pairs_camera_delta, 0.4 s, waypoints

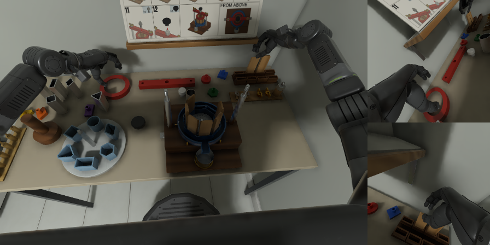R 315 -299 746, -36 36 86, -10 -93 35, 17, tips 15 31 124, 24 63 125, 6 63 125, -10 40 66, -22 39 59. L -273 -180 659, 13 31 94, -50 84 -21, 70, tips 15 -4 124, 23 -89 125, 6 -89 125, -10 -41 65, -22 -39 59. Base. Head -4 57. Camera 624, 0 -51 -86

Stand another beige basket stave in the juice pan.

R: position x=+2 y=+15 z=+20 rotation rx=-0.1 ry=+0.2 rz=+0.4 thumb thumb_x=+0 thumb_y=+0 thumb_z=+0 index index_x=+0 index_y=+0 index_z=+0 middle middle_x=+0 middle_y=+0 middle_z=+0 ring ring_x=+0 ring_y=+0 ring_z=+0 little little_x=+0 little_y=+0 little_z=-1 | L: position x=+0 y=+0 z=+0 grip=-1 thumb thumb_x=+0 thumb_y=-1 thumb_z=+0 index index_x=+0 index_y=+0 index_z=+0 middle middle_x=+0 middle_y=+0 middle_z=+0 ring ring_x=+0 ring_y=+0 ring_z=-1 little little_x=+0 little_y=+0 little_z=+0 | base forward=+0 left=+0 turn_left=+0.0
